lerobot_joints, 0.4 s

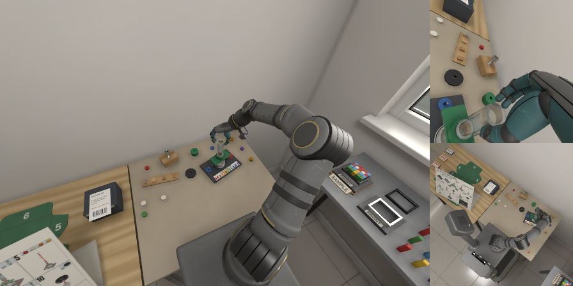R joints 70 40 53 99 10 46 -83, 487 -109 175, 1 4 -100, 65 76 3, 39, tips 13 14 104, 17 65 106, 3 65 105. Torso joints 579. Base. Camera 11 126 750, 62 -27 -74, -40 -92 0
{"j1.pos": 70.5, "j2.pos": 39.7, "j3.pos": 53.4, "j4.pos": 98.7, "j5.pos": 9.9, "j6.pos": 46.4, "j7.pos": -82.5, "grip.pos": 48, "thumb_x.pos": 12.9, "thumb_y.pos": 13.8, "thumb_z.pos": 104.4, "index_x.pos": 17.5, "index_y.pos": 65.3, "index_z.pos": 105.7, "middle_x.pos": 3.3, "middle_y.pos": 64.6, "middle_z.pos": 105.3, "t1.pos": 578.9, "forward.pos": 0.0, "left.pos": 0.0, "turn_left.pos": 0.0}

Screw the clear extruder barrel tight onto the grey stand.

{"j1.pos": 51.0, "j2.pos": 60.3, "j3.pos": 52.5, "j4.pos": 63.2, "j5.pos": -10.0, "j6.pos": 92.3, "j7.pos": -114.0, "grip.pos": 48, "thumb_x.pos": 12.8, "thumb_y.pos": 14.0, "thumb_z.pos": 104.4, "index_x.pos": 17.6, "index_y.pos": 65.6, "index_z.pos": 105.6, "middle_x.pos": 3.3, "middle_y.pos": 64.7, "middle_z.pos": 105.2, "t1.pos": 578.9, "forward.pos": 0.1, "left.pos": -0.1, "turn_left.pos": 0.0}
